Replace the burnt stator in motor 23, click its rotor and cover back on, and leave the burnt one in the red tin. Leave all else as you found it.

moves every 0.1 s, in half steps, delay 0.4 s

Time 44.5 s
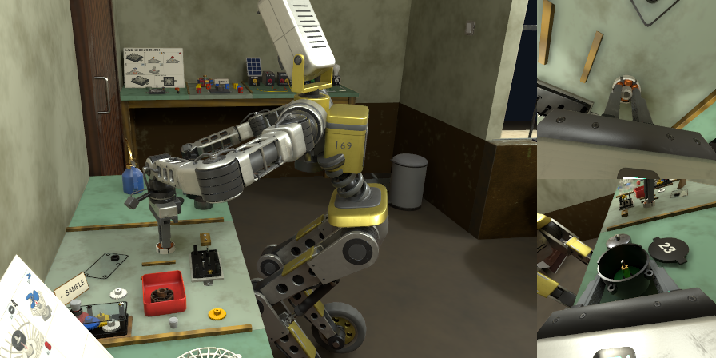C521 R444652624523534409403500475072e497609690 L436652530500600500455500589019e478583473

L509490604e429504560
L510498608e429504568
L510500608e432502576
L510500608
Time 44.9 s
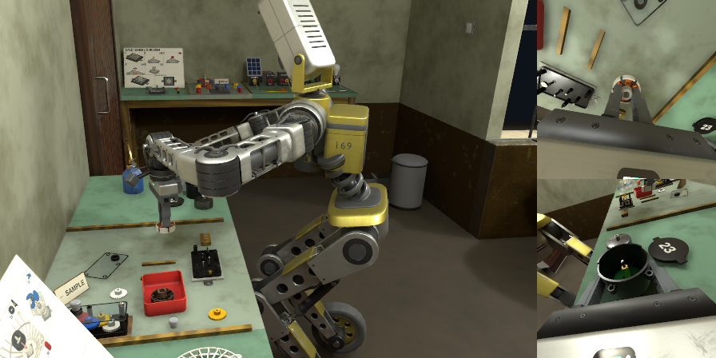C521 R444652624523534409403500475072e497609690 L436638535500600500455500589019e475581474

L510500608
L510500608
L510500606
L510500606
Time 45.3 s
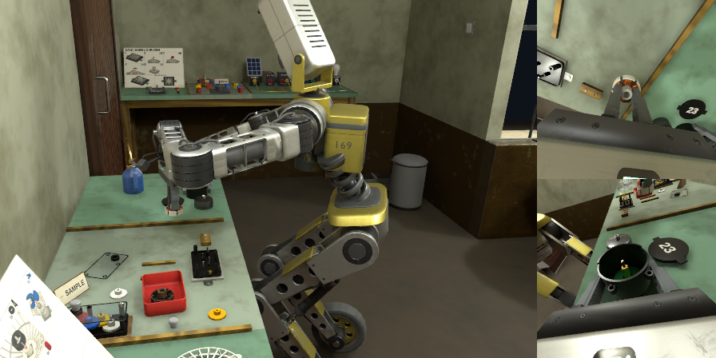C521 R444652624523534409403500475072e497609690 L438637554500600500455500589019e460582489

L510500606
L510500608e479494605
L510500608
L510500606
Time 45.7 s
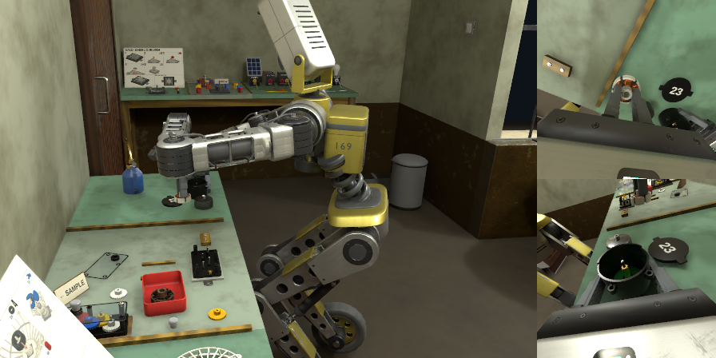C521 R444652624523534409403500475072e498609691 L440637580500600500455500589019e449583509

L509500602
L507500594
L506500574
L505500550
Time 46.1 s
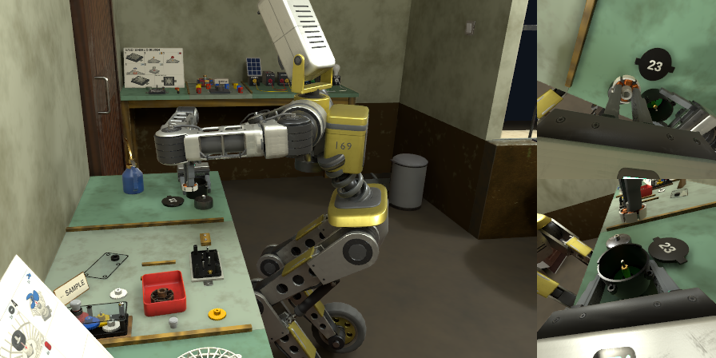C521 R444652624523534409403500475072e497609691 L442637603500600500455500589019e444583531

L501498524
hold
hold
L500500500
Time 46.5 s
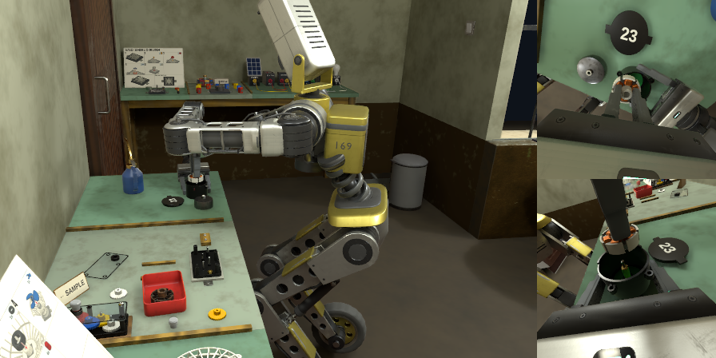C521 R444652624523534409403500475072e497609691 L444637623500600500455500589019e446584551

hold
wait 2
L500506498
L500514498
L498522500
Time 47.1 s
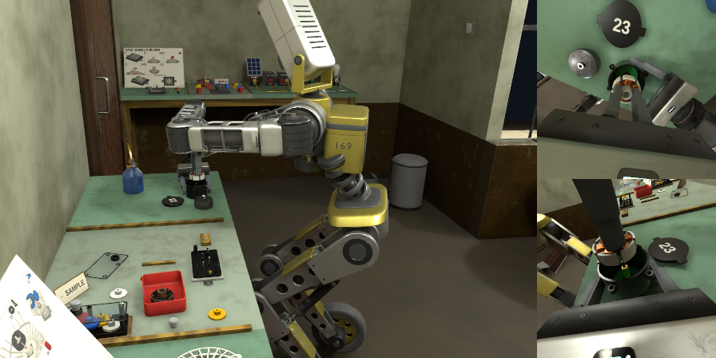C521 R444652624523534409403500475072e497609691 L444637626500600500455500589019e447584554

L498526500
L500528500
L500528500
L500524500
L500520500
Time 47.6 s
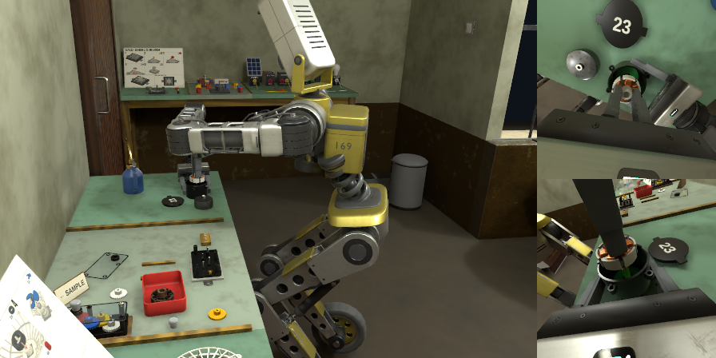C521 R444652624523534409403500475072e497609691 L444640626500600500455500589019e447585554

L502524500500500500500e502508502
L502526500e502508500
L502528500e502512500
L502528500e502512502
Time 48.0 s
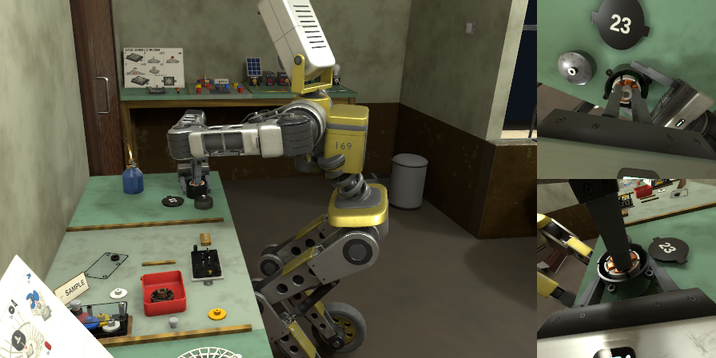C521 R444652624523534409403500475072e497609691 L444645626500600500455500589019e447588554

L502526502
L502522500
L502524500
L502522500
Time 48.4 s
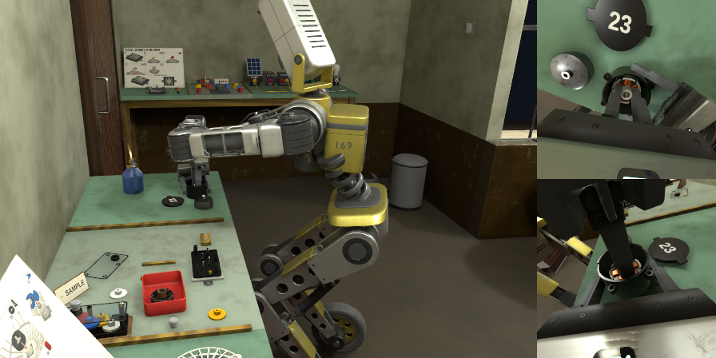C521 R444652624524534409403500475072e497609690 L444650626499600500455499589019e448590554

L502512500
L502502500
L502500500
hold
hold
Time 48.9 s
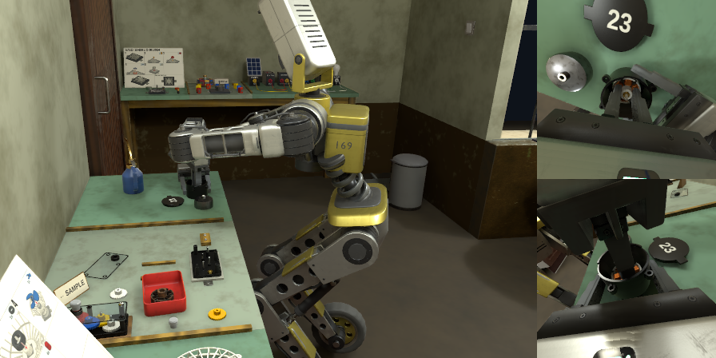C521 R445652624523534409403500475072e497609690 L444651626500600500455499589019e448591554

L502500500500500498510
L502500500500500498509
L502500500500500500500
hold
L498492500
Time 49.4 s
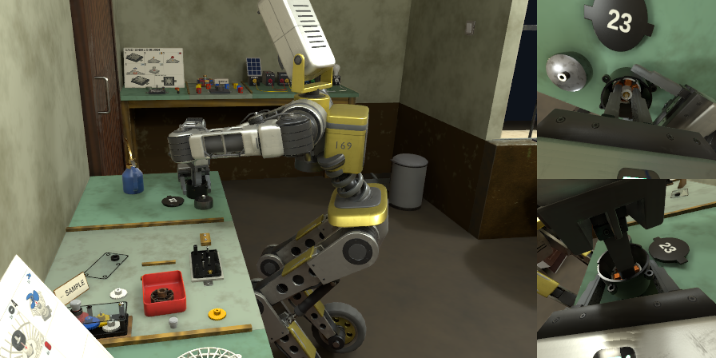C521 R445652624524534409403500475072e497609690 L444651626499600500455499589019e448591554

L498478500
L502462494
L507446482
L514452459
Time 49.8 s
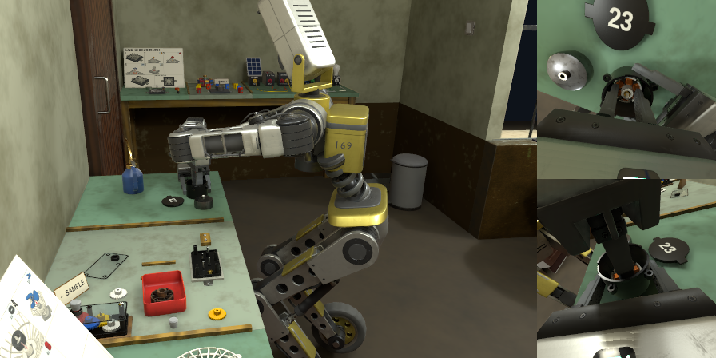C521 R445652624524534409403500475072e498609690 L445651626500600500455500589028e448591554

L525476433e487486435
L530496418e490496420
L532502418e494498422
L525512437
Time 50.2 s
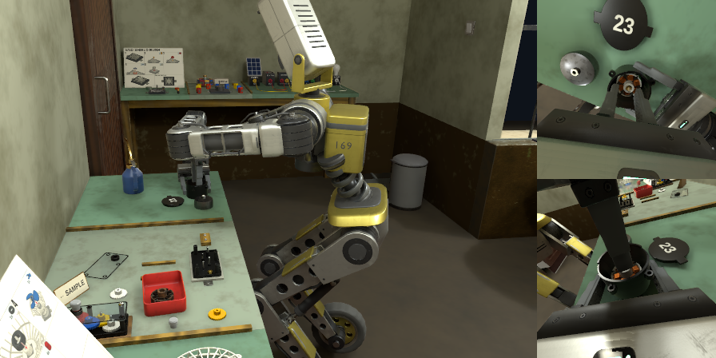C521 R445652624524534409403500475072e497609690 L445644624500600501455499589028e447587552

L514524463
L507522486
L502512496
hold
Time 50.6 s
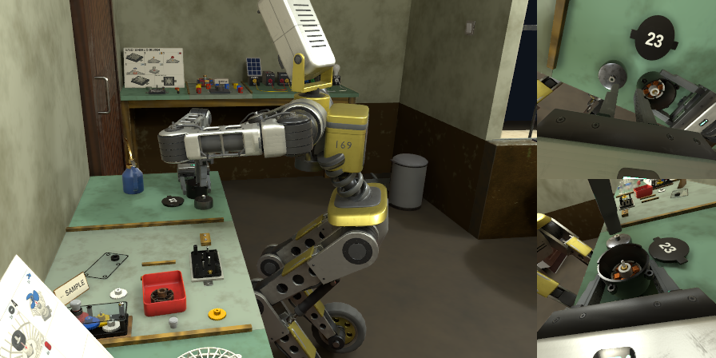C521 R444652624524534409403500475072e497609690 L451640609499600501455499589028e445585536

hold
hold
hold
L500512500
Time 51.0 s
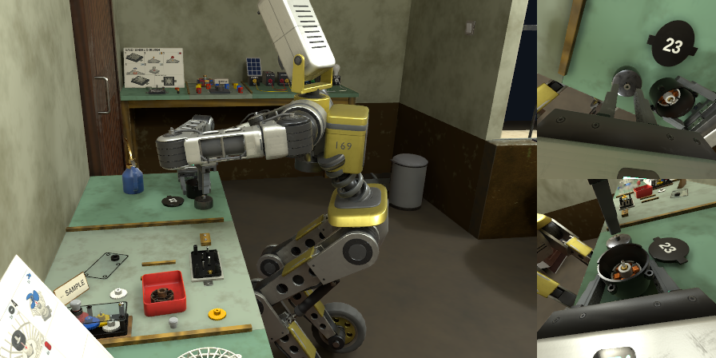C521 R444652624523534409403500475072e498609691 L453644604500600501455499589028e445587532

L498524500
L500528500
L500522500
L500514500
hold
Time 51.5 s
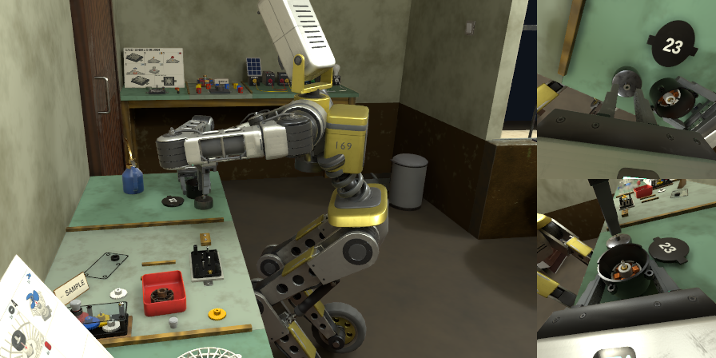C521 R444652624523534409403500475072e498609691 L453644604500600500455499589028e445588532

hold
hold
L498500500500500500472
hold
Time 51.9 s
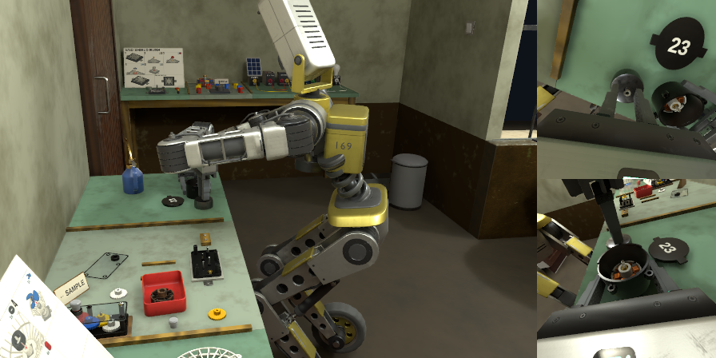C521 R444652624523534409403500475072e498609691 L453649604500600500455500589028e445590532

hold
hold
hold
hold
L500484500
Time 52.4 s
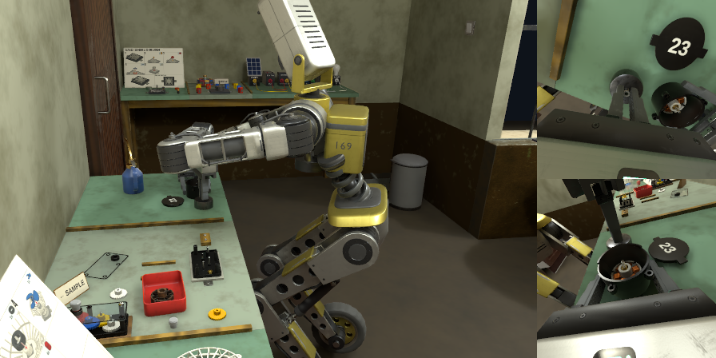C521 R444652624524534409403500475072e498609691 L453650604500600500455500589011e445590532

L500464502
L500440504
L497426510
L486438537
L473462567
L470484584
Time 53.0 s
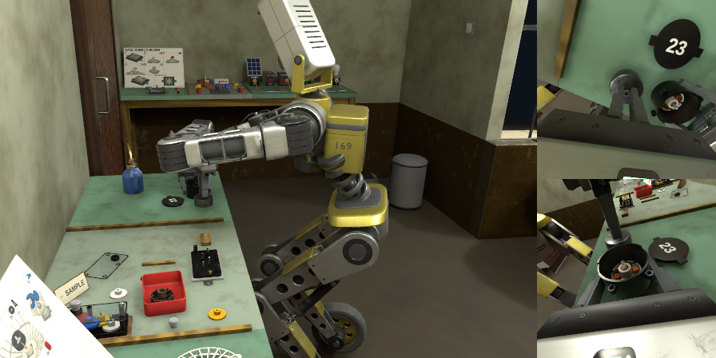C521 R444652624523534409403500475072e498609691 L453646604500600500455500589011e445589532

L470496580e510490578
Re502500500 L475502563e511492559
L484504543e508498542
L491504522e505502520
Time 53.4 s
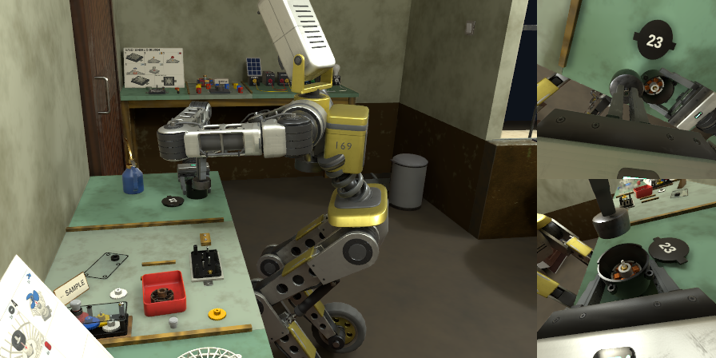C521 R444652624523534409403500475072e498609691 L450634611500600500455500589011e444583539

Le502498506
Re502500502
L500500500500498500500
hold
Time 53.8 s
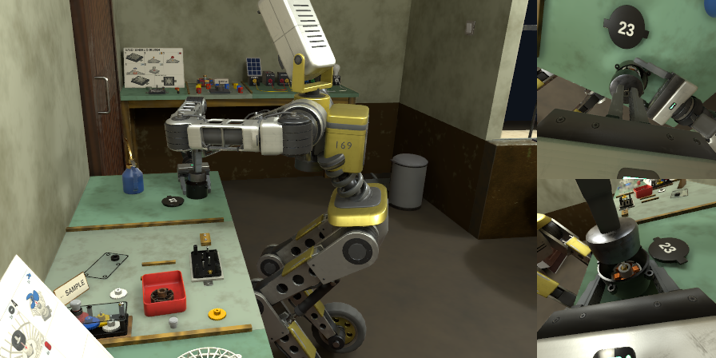C521 R444652624523534409403500475072e498609690 L445634624500600500455500589011e446582553

L500498500
hold
hold
L500506500
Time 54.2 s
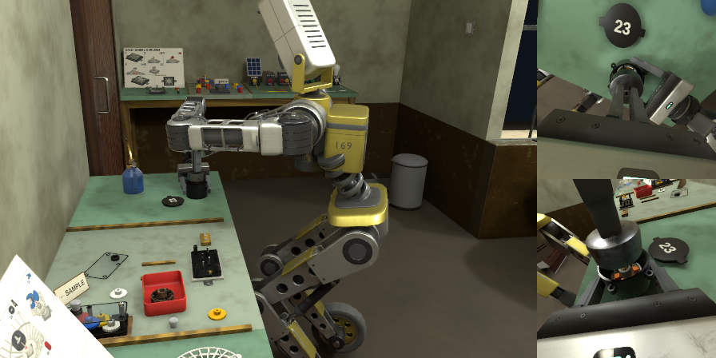C521 R444652624523534409403500475072e497609691 L445634626500600500454500589011e447582554

L500514500e500502500
L500522500e500504500
L498526500
L498526500
L500526500
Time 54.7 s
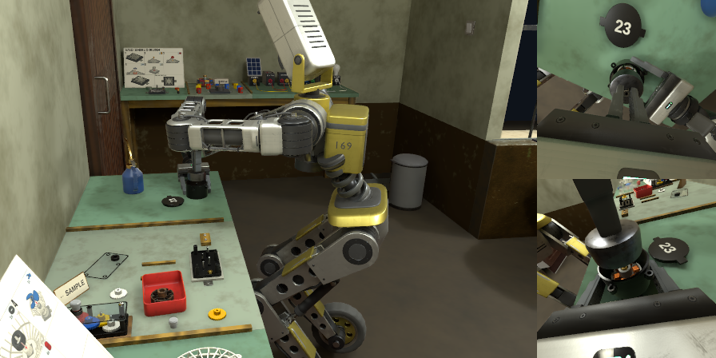C521 R444652624523534409403500475072e497609690 L445634626500600500454500589011e447582554

L500528500
L500528500
L500524500
L500520500
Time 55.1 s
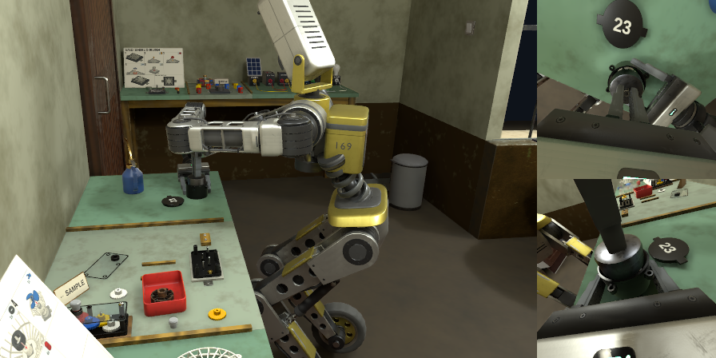C521 R444652624523534409403500475072e498609691 L444639626500600500454500589011e447584554

L502524500
L500528500
L500530500
L502540500
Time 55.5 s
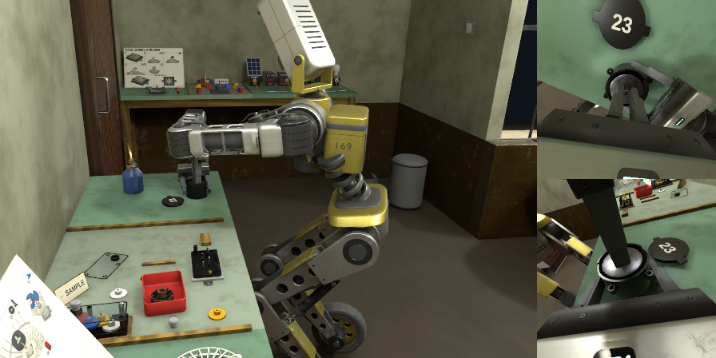C521 R444652624523534409403500475072e497609691 L445644626500600500454500589011e447587554

L502542500
L502538500
L502522500
L502504500
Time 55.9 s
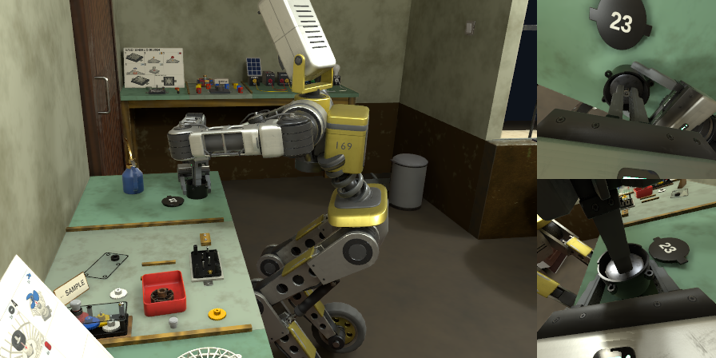C521 R445652624524534409403500475072e497609690 L444647626500600501454499589011e448589554

L502500500
hold
hold
L502500500500500500517
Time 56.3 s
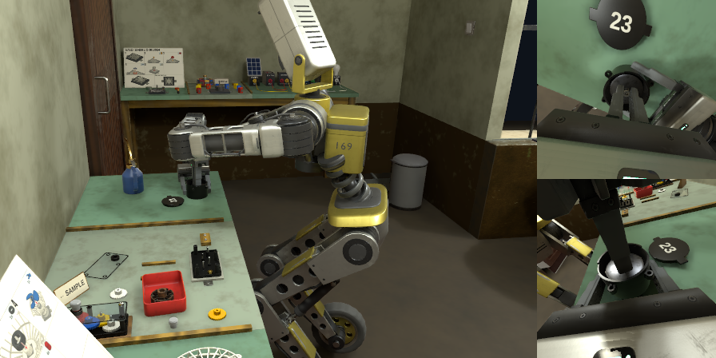C521 R445652624524534409403500475072e497610690 L444647626500600501454499589011e448589554

hold
hold
hold
L498496500
L498486500e498484502
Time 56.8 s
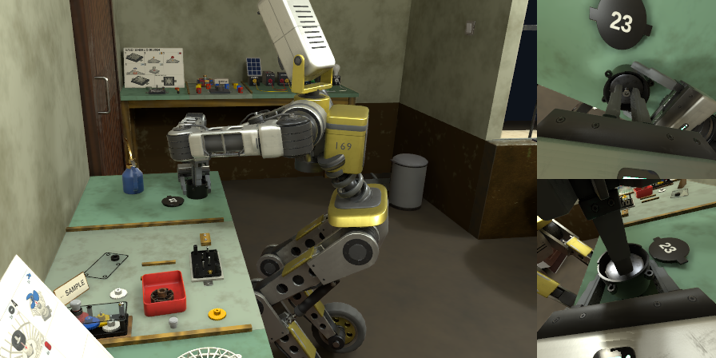C521 R445652624524534409403500475072e498609691 L445647626500600501454499589028e447589554

L500476500
L500474500
L500480500
hold
hold
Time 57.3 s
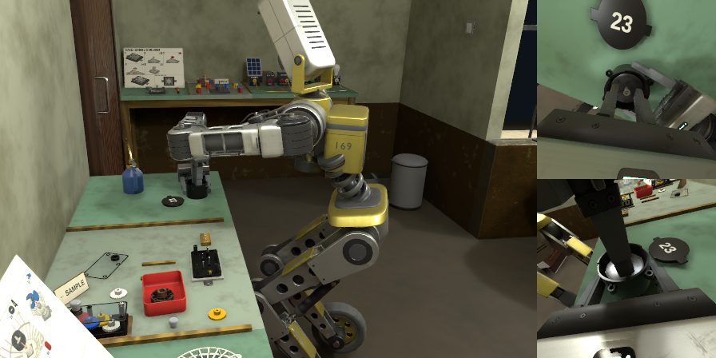C521 R445652624524534409403500475072e498609691 L445646626500600501454499589028e447588554

hold
L494496494500500498540
L485490485500502498540
L468492470500502500540
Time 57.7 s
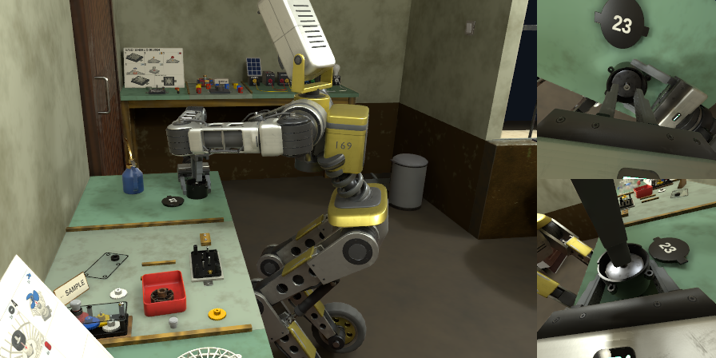C521 R445652624524534409403500475072e497609690 L445642626499600501454499589028e447585554

L454498454500500500540
L441504443500500500532
L439510439
L449530451
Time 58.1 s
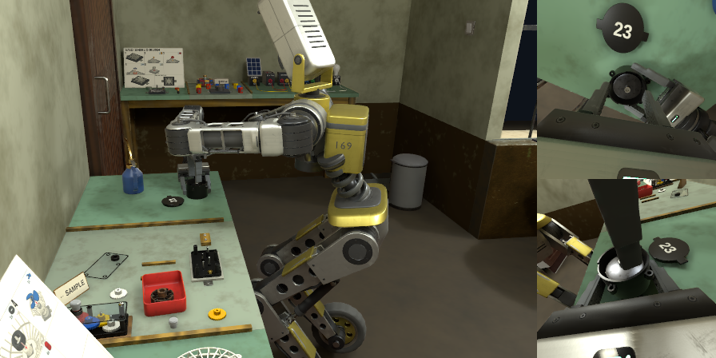C521 R445652624524534409403500475072e497609691 L442640624500600501455500589068e447585552

L464548466
L483548483
L492536492
L498520500
